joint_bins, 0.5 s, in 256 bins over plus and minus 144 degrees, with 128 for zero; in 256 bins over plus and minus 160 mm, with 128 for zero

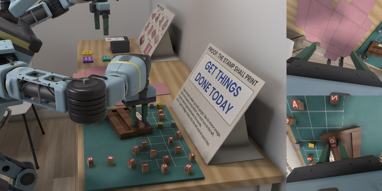R joints 123 61 -91 109 -90 89 -41, 496 -323 52, 1 0 -100, -100 3 -1, 27. L joints 136 26 -72 87 102 -115 65, 519 137 273, 0 0 -100, 0 -100 0, 110. Torso joints 331. Base. Camera 74 -1271 620, 38 83 -41, 91 -42 1

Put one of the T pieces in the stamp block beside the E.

129 130 130 123 129 130 123 64 128 128 128 128 128 128 128 255 128 128 128 128
